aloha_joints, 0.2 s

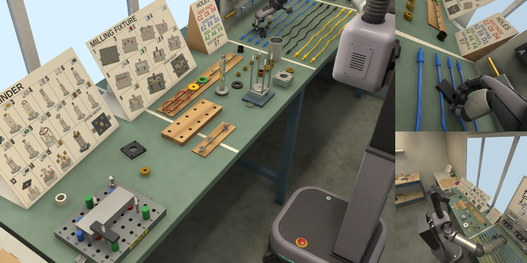R joints 88 61 73 61 -51 -47 -55, 580 -357 853, 0 0 -100, 79 61 0, 18, tips 13 24 104, 20 55 105, 4 55 105, -9 34 50. Torso joints 754. Base. Camera -220 1324 1819, 43 -63 -65, -83 -56 -1
[1.532, 1.060, 1.273, 1.060, -0.882, -0.817, -0.962, 0.22, 0.013, 0.024, 0.104, 0.020, 0.055, 0.105, 0.004, 0.055, 0.105, -0.009, 0.034, 0.050, 0.754, 0.000, 0.000, 0.000]

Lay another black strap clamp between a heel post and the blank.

[1.539, 1.061, 1.270, 1.065, -0.887, -0.817, -0.953, 0.04, 0.015, 0.047, 0.095, 0.018, 0.043, 0.101, 0.005, 0.044, 0.100, -0.009, 0.035, 0.049, 0.754, 0.000, 0.000, 0.000]
